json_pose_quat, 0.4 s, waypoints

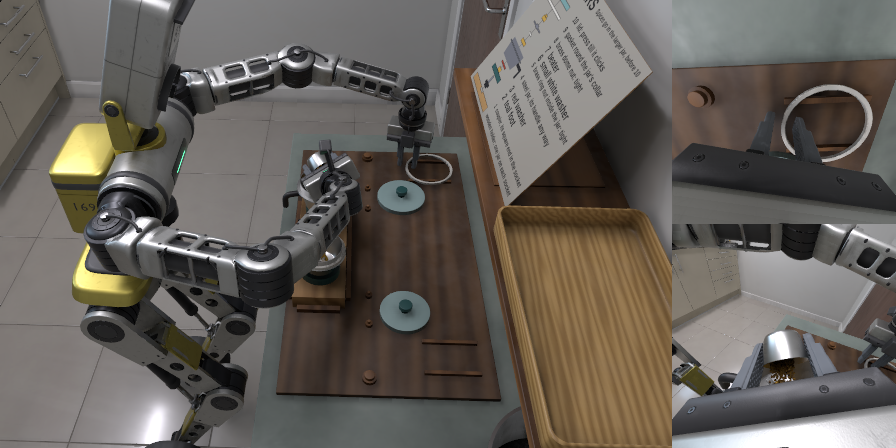R 385 113 1023, -30 90 -32, 84 40 35, 52. L 604 302 883, 0 0 -100, 96 -26 0, 26. Base. Camera 453 -953 1880, -2 71 -70, 100 3 1
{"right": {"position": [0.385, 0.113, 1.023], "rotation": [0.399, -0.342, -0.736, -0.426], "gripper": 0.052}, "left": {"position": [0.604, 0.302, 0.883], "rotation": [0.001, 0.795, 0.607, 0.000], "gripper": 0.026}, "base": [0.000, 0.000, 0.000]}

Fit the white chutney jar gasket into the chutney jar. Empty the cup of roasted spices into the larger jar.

{"right": {"position": [0.389, 0.109, 1.025], "rotation": [0.463, -0.349, -0.677, -0.454], "gripper": 0.042}, "left": {"position": [0.603, 0.302, 0.883], "gripper": 0.000}}
